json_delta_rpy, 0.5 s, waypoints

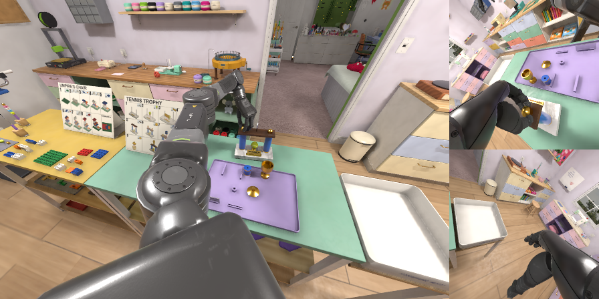R 456 -209 382, 0 0 -100, 100 0 0, 96, tips 15 -12 123, 21 106 124, 4 106 125, -13 107 122, -28 104 102. L 375 624 166, 1 0 -100, -19 98 0, 17, tips 16 -28 124, 24 -59 126, 6 -61 125, -10 -43 56, -22 -42 51. Base. Head 66 42. Camera 32 78 610, 29 67 -68, 91 -41 -1

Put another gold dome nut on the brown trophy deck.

{"right": {"position": {"x": 1.3, "y": -0.6, "z": -0.8}, "thumb": {"thumb_x": -0.1, "thumb_y": 0.0, "thumb_z": 0.0}}, "left": {"position": {"x": 1.4, "y": 2.0, "z": -0.4}, "rotation": {"roll": 0.1, "pitch": 0.4, "yaw": 24.1}, "grip": 0.23, "thumb": {"thumb_x": 0.2, "thumb_y": 2.4, "thumb_z": 0.2}, "index": {"index_x": 0.0, "index_y": -2.6, "index_z": 0.2}, "middle": {"middle_x": 0.1, "middle_y": -2.7, "middle_z": 0.3}, "ring": {"ring_x": -0.1, "ring_y": -0.3, "ring_z": -0.2}, "little": {"little_x": 0.4, "little_y": 0.0, "little_z": 0.0}}}
